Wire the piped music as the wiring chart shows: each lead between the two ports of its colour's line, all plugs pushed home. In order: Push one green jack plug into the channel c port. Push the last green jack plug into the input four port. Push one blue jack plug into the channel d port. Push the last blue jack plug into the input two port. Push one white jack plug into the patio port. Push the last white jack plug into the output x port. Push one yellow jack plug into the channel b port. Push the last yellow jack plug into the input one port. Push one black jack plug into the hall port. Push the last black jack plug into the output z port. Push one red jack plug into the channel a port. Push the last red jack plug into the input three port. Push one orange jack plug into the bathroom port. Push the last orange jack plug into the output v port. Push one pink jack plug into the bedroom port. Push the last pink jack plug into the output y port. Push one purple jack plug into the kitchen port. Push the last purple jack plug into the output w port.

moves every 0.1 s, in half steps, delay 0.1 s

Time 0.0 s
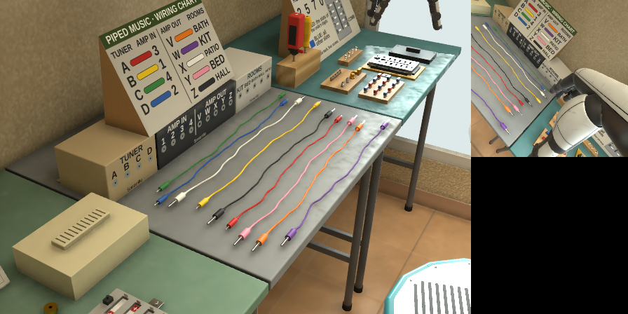C532 R614624631500600500403500522136t521485675i530648677m506649678r482650673l460647646e680530536

hold
Ri499500500m500498500
Ri497500500m500473498r500485502l500497502
Ri494500500m501437479r501441491l502469509
Ri493500499m502425446r502417458l509424494
Rm503449441r503434425l510416453
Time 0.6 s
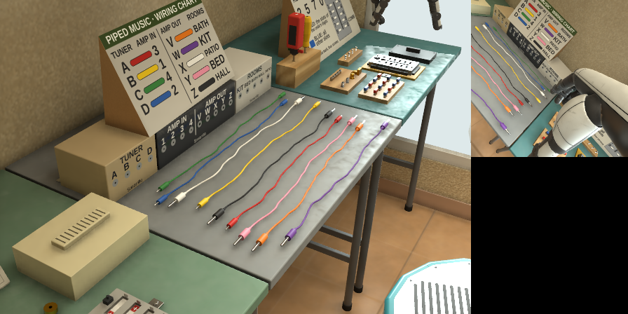C532 R614624631500600500403500522125t521485675i526649677m506613672r482622674l461636651e680530536

Rm502481460r502473438l506450436
Rm501496486r501496470l501489454
Rm500499491l500502481
Ri500501500r500500497l501501494
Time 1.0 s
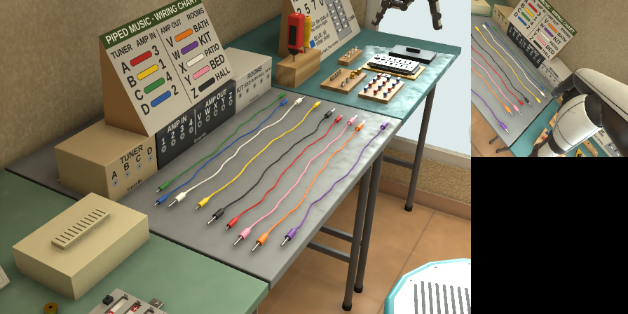C532 R614624631500600500403500522097t521484675i522643678m509562611r485557596l469554590e680530536

R483500492500504500500t500506501i500496500l501501496
R457500481498508501500t500511501i500490500
R428502469498514501500t500514501i500488500
R405502461499520502500t500513500i500489500
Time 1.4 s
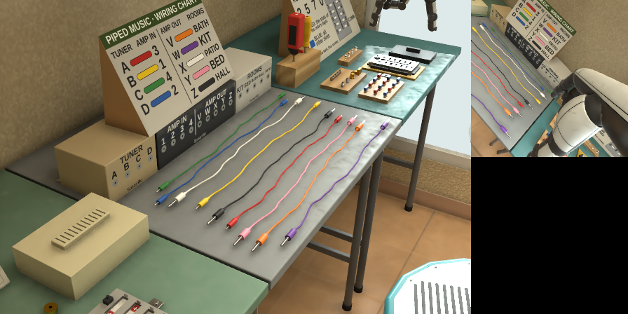C532 R609624629500600499403501525087t522491676i522637678m509562606r485557594l470555585e681530536

R393502454497522503500t500513500i500488500
R390502453497524505500t500512500i500489500
R393502454497524505500t500512500i500489500
R399500455498522507500t500511500i500488493
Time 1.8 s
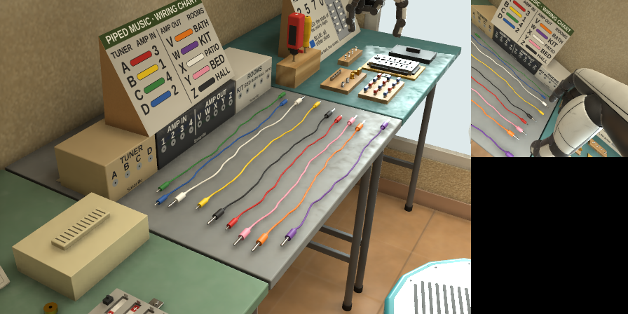C532 R585625619500600496410502543059t522510677i522620678m509562606r485557594l470555585e684529541

R403500455500520506500t500509497i500488487
R411500451500520506500t500509492i501489480
R418502447498520507500t501510484i502490486
R425502445498522507500i502490493
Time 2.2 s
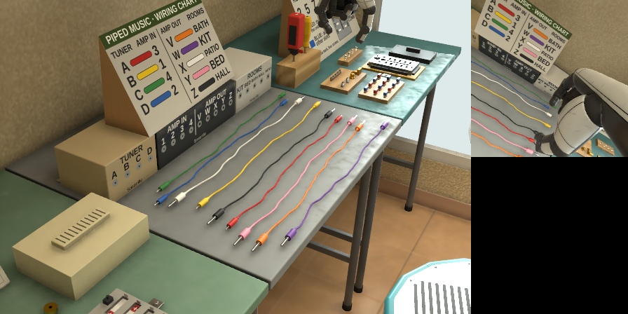C532 R567626611499600495416502555039t522522673i522603663m509562606r485557594l470555585e681529546

R436502438497522505500t500503491i501490499
R444502431497524505500t501507493
R450504423495526506500t502511495i501495500
R461504409495528506500t502510497i501495500
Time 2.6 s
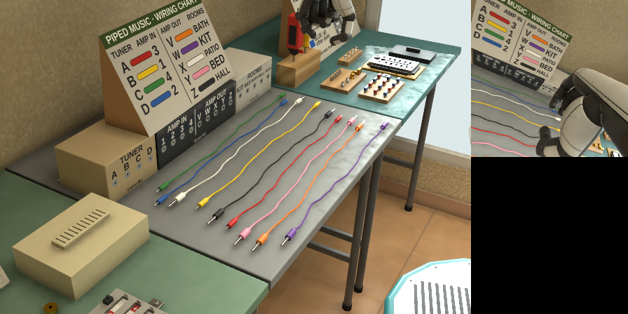C532 R552627596495600494429501570022t523533656i524591657m509561606r485557594l470555585e675529550

R473504395495530506500t501507499
R490504382495530506500t500502500
R506504377495530506500t500501500
R516506383495530506500t500502500
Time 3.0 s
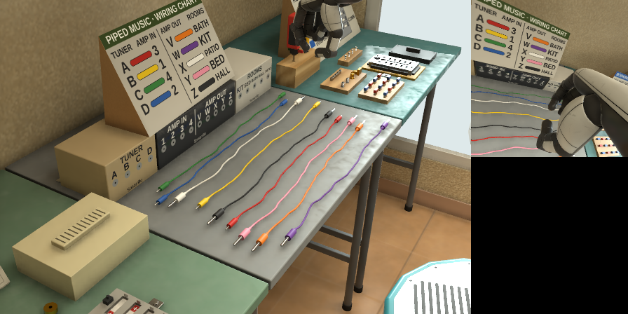C532 R547628572489599494446499584011t525542655i525587657m509561606r485557594l470555585e673529550

R518506392495528504500t500504500
R516506406494522502500t500502499i500497499m500500499r500500499
R514506419494518500500t500501500i500500499m500501500r501500500
R511506438496514499500t500501500
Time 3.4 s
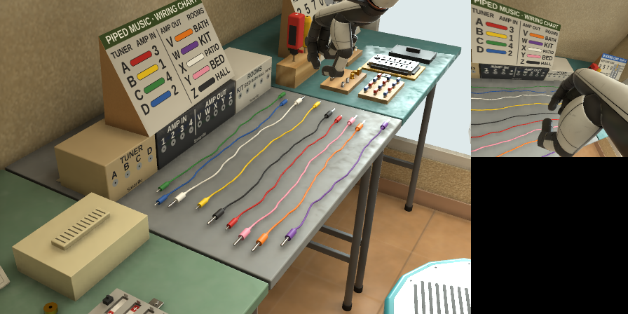C532 R550628552484599496462498593008t525545655i525587657m509561605r486557594l470555585e671529549

R509504453496512499500m500500501
R507502473r499500500
R504500493t500501500
hold
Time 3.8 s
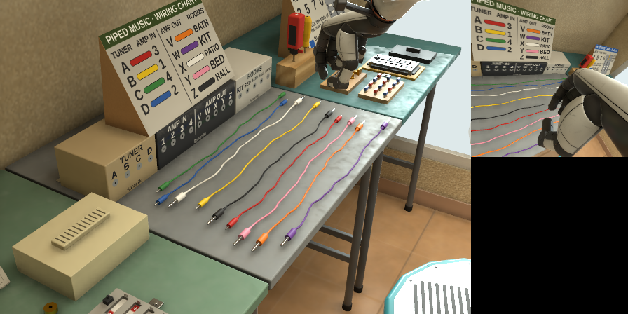C532 R551629542482598496471499596008t525545655i525587656m509562606r486557594l470555584e667529548

hold
hold
hold
hold
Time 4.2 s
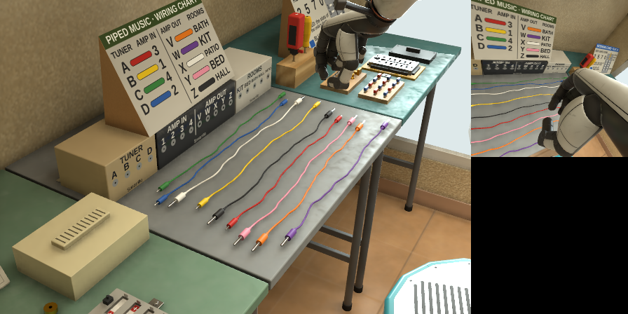C532 R551629542483598495470500595007t525546655i525587656m509562606r486557594l470555584e667529548

R501498504
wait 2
R502498501
hold
B502502498
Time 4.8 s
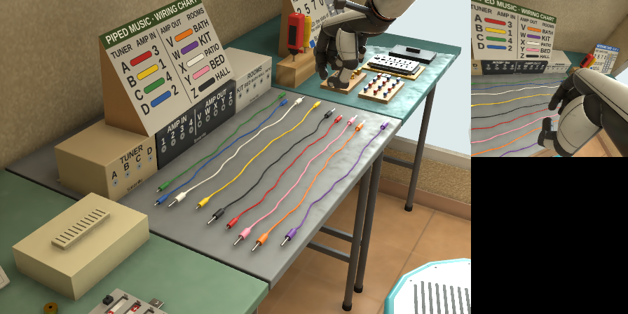C532 R551629542483598495470500595007t525546655i525587656m509562606r486557594l470555584e667529548

B508507493
B516515485
B525523477
B534531469
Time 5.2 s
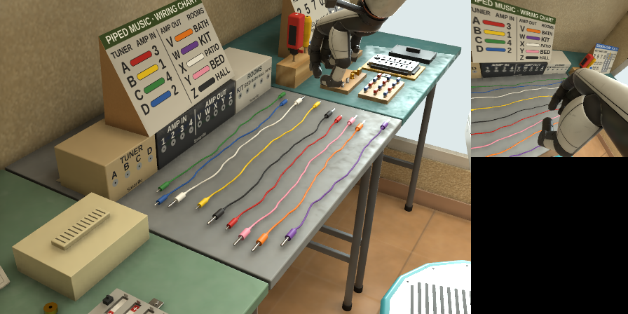C532 R546629543483598495473500596007t525546655i525587656m509562606r486557594l470555584e664529546

B541536463
B545540459
B548542457
B549543456
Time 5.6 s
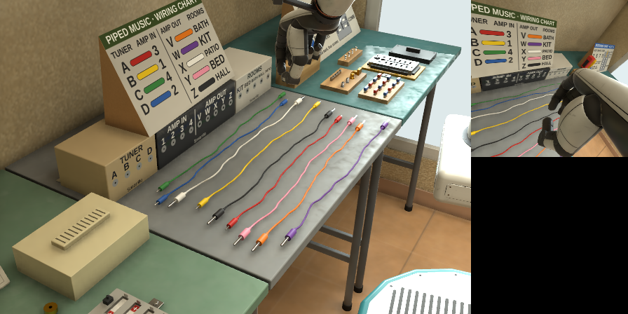C532 R525629548483598497484500599007t525546655i525587656m509562606r486557594l470555584e644529538

B547541457
B544539459
B539535464
B531528471
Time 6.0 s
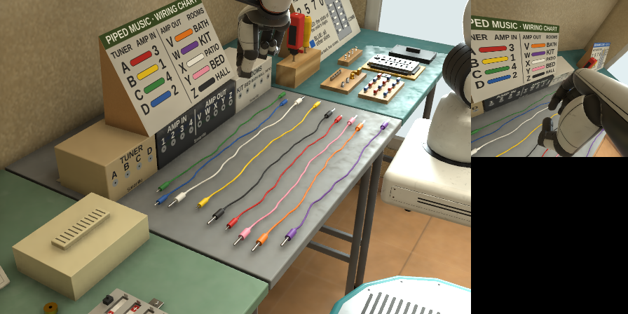C532 R501629558483599499498500600007t525546655i525587656m509562606r486557594l470555584e614529531

B523521478
B515514486
hold
hold
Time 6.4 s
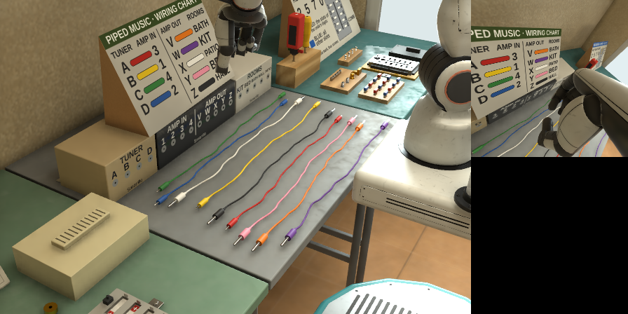C532 R493629562483599500502500600007t525546655i525587656m509562606r486557594l470555584e605529530

hold
hold
hold
hold
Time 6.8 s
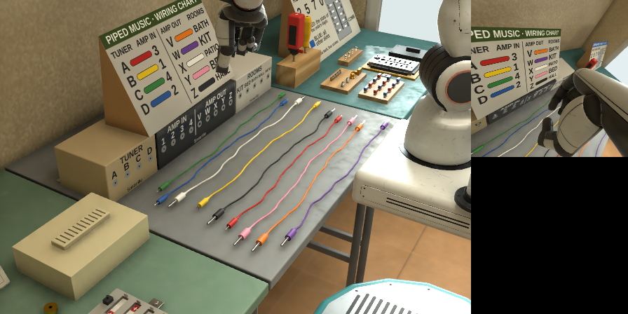C532 R493629562483598500502500600007t525546655i525587656m509562606r486557594l470555584e605529530

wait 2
R503506500e500508500
R503518500e500518500
R501530502e500532500
R501538502e500540500
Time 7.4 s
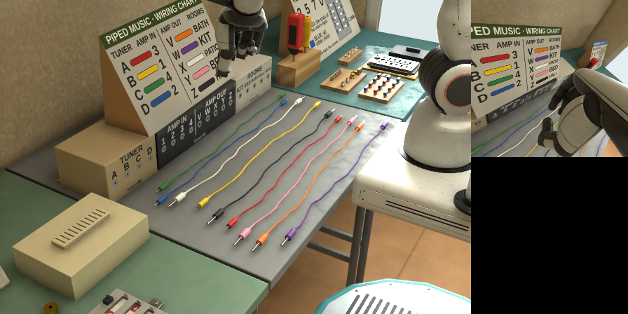C532 R494632562483598500502500600007t525546655i525587656m509562606r486557594l470555584e605531530

R501548502e497544500
R503550500e497542500
R503550500e497542500
R503540500e500542500
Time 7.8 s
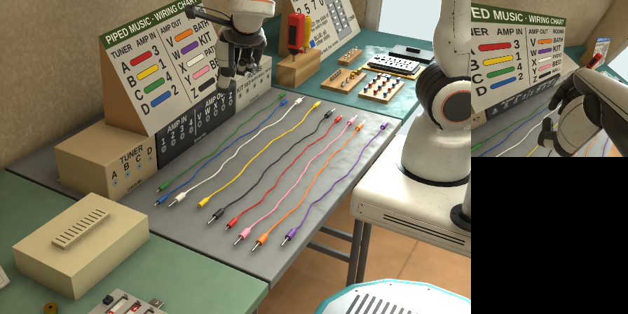C532 R494642562483599500502500600007t525546655i525587656m509562606r486557594l470555584e605539530

R501538502e500542500
R501538502e500542500
R501542502e500542500
R503540500e500542500
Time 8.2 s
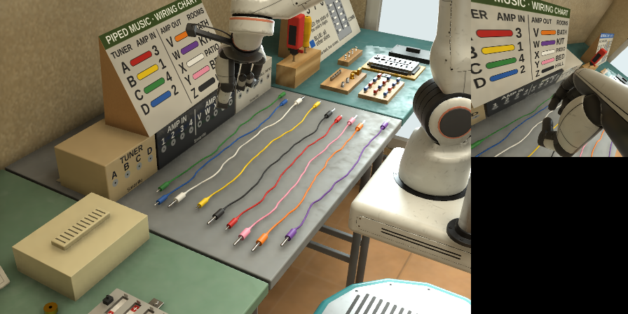C532 R493653562483598500502500600007t525546655i525587656m509562606r486557594l470555584e605551530

R503540500e500542500
R500540500e500542500
R500542500e500542500
R503538500e500542500
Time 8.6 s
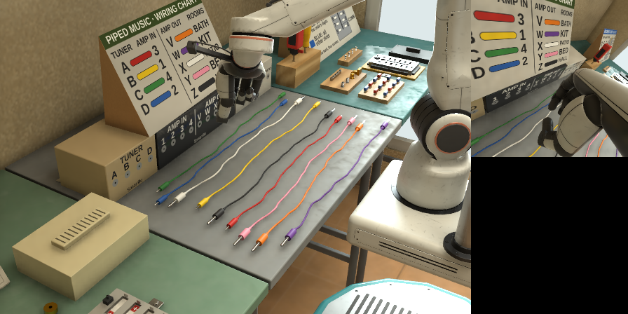C532 R493661562483598500502500600007t525546655i525587656m509562606r486557594l470555584e604558530

R503538500e502540499
R501538502e500540500
R501538502e500540500
R501530502e503540500
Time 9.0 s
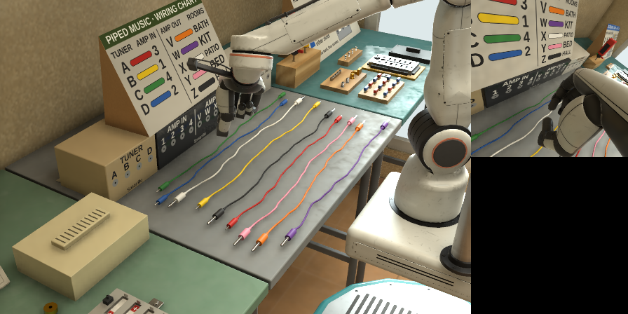C532 R493669562483598500502500600007t525546655i525587656m509562606r486557594l470555584e605567530

R503520500e506534501
hold
hold
hold
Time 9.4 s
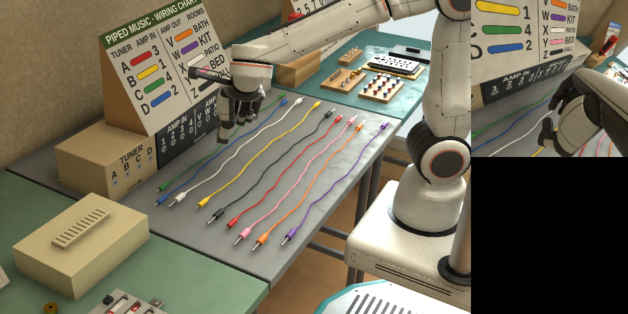C532 R494673562483598500502500600007t525546655i525587656m509562606r486557594l470555584e605573530

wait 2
E500499
E505492
E512481
E515477
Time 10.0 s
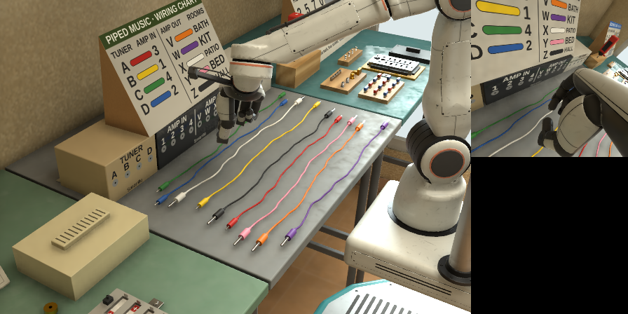C532 R494673562483598500502500600007t525546655i525587656m509562606r486557594l470555584e605573530

hold
hold
hold
hold
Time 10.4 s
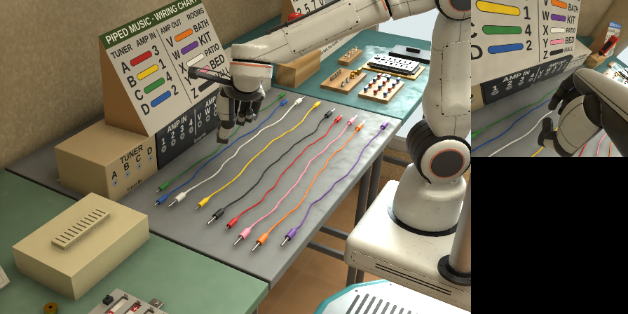C532 R494673562483598500502500600007t525546655i525587656m509562606r486557594l470555584e605573530

hold
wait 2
R487508498502490503500
R472518496506478506500
R459526495508466509500
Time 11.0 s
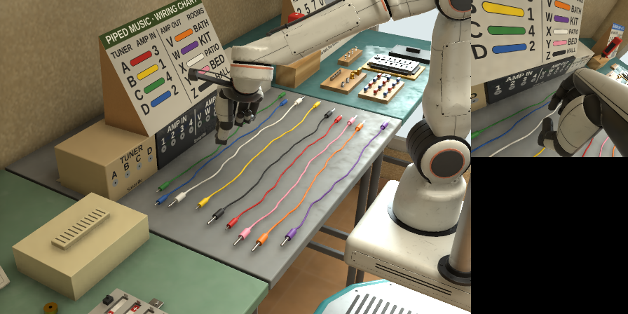C532 R490675561481598501494498600007t525546655i525587656m509562606r486557594l470555584e605573530

R452528495509458511500
R447530495508456514500
R449530494507458515500
R455530493504462514500
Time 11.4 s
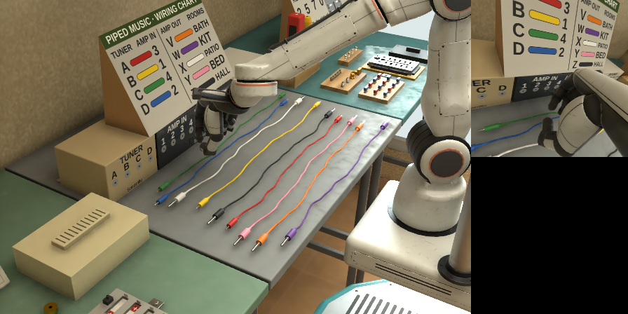C532 R480681560475597500468492594007t525546655i525587656m509562606r486557594l470555584e603573530

R464532494504468514500
R476536496504478510500
R486532497501486506500
R494518499
